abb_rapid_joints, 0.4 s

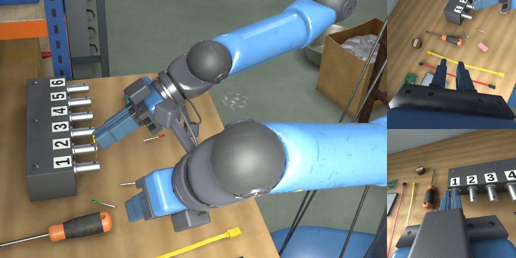R joints -19 0 91 -25 -34 35, 614 -92 104, 87 4 -48, 0 -100 -10, 4. L joints 7 19 90 37 -92 95, 614 151 173, 31 -56 -77, -95 -18 -26, 24. Torso joints 740. Camera 759 638 710, -31 -72 -62, -93 37 4
T_ROB_R: MoveAbsJ [-18.5,0.3,91.1,-25.1,-33.7,35.3], vmax, fine, tool0;
T_ROB_R: g_MoveTo 4.4;
T_ROB_L: MoveAbsJ [7.4,19.4,90.0,36.6,-91.7,95.1], vmax, fine, tool0;
T_ROB_L: g_MoveTo 24.3;
Set_torso [739.5];

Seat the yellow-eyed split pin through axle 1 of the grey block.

T_ROB_R: MoveAbsJ [-19.1,0.9,88.9,-29.5,-32.6,34.1], vmax, fine, tool0;
T_ROB_R: g_MoveTo 0.0;
